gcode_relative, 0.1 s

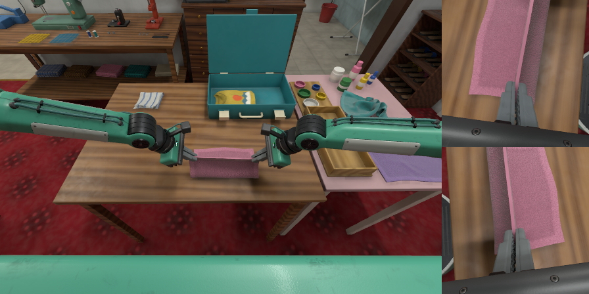R 497 -119 105, 19 53 -83, 97 1 23, 3. L 501 95 106, 19 -51 -84, -98 -1 -22, 3. Base. Head 0 52. Camera 130 -1 634, 62 0 -79, 0 -100 0

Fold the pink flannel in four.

T1 G91 G1 X7.9 Y0.0 Z-6.4 A0.0 B3.6 C0.0 S1.7
T2 G91 G1 X7.4 Y-0.6 Z-5.9 A-0.1 B3.4 C0.2 S1.0
